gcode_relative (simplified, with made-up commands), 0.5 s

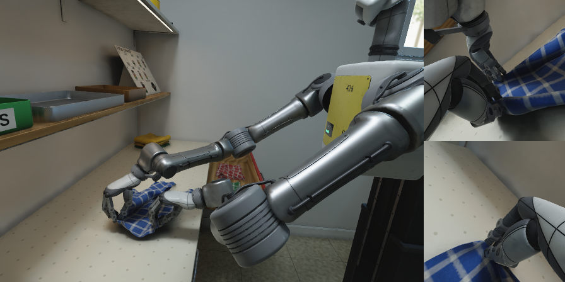R 785 69 850, 5 10 -99, 86 50 9, 0, tips 17 40 135, 24 55 136, 6 56 136, -11 51 132. L 647 60 852, 50 10 -86, -86 -4 -50, 0, tips 18 -44 133, 24 -59 135, 6 -60 134, -11 -56 131. Base. Camera 428 712 1313, 9 -96 -26, -99 -11 7

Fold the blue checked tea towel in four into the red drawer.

T1 G91 G1 X-0.7 Y-3.0 Z1.2 A0.1 B0.0 C0.0 S0.0
T2 G91 G1 X-0.9 Y-2.8 Z0.9 A0.2 B-0.1 C0.0 S0.0
M100 (base) 6.0 27.1 0.0
